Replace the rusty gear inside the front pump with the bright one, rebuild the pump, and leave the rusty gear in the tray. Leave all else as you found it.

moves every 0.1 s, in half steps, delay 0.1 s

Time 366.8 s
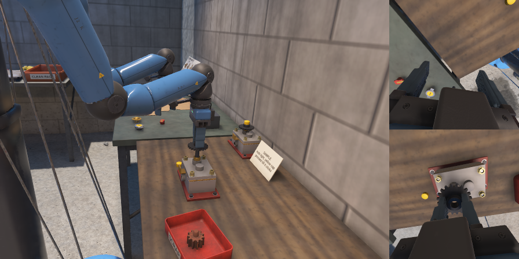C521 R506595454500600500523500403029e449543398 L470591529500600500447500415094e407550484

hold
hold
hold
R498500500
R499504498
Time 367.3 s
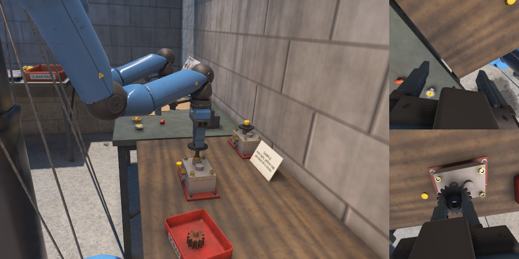C521 R506595454500600500523500403029e449543398 L470591529500600500447500415094e407550484

R500508498
R500508500
R500508502
R500508500
R500508500
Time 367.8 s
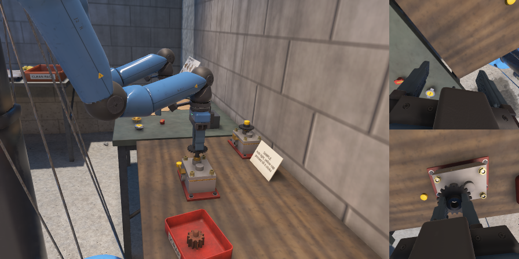C521 R506597454500600500523500403029e449544398 L470591529500600500447500415094e407550484

R500508500
R500508500
R500508500
R500508500
R498508500
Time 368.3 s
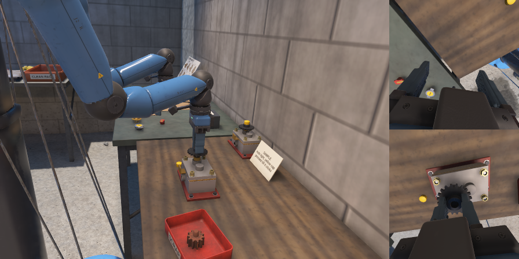C521 R506600454500600500523500403029e449544398 L470591529500600500447500415094e407550484

R498508500
R500510500
R500508500
R500508500
R500508500
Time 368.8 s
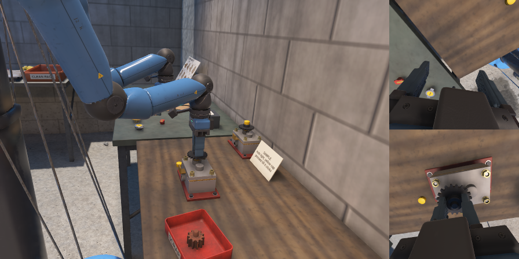C521 R506603454500600500523500403029e449544398 L470591529500600500447500415094e407550484

R500506500
hold
hold
R500498500
hold
hold
